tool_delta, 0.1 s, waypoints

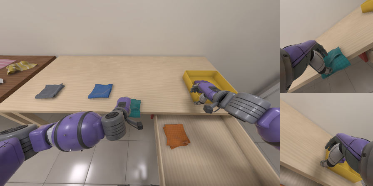R 285 373 311, 0 94 34, 0 -34 94, 49, tips 15 14 124, 21 79 125, 4 79 125, -13 80 122. L -65 444 279, 0 96 29, -1 29 -96, 50, tips 15 -15 125, 21 -79 125, 4 -79 125, -13 -80 122. Base. Head 0 48. Camera 1290, 0 74 67, 100 0 0

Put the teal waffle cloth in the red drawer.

R500500499500500500499t500500500i500499500m500499500r500500500 L500522503527500500509t500504500i500496500m500496500r500496500 B500500500 E501499
